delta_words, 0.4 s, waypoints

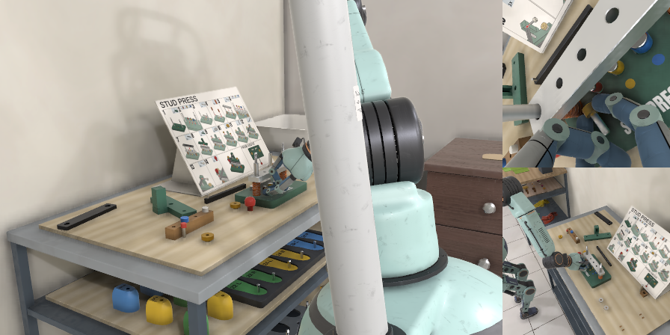R 34 390 1295, -71 65 28, 60 76 -24, 23, tips 0 29 102, 14 7 148, -13 6 148. Base. Camera 441, -1 25 97, 100 3 0

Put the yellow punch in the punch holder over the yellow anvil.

R right 8 up 8 near 6 tipaway 0 close 14t500500500i492501498m508499497 B500500500
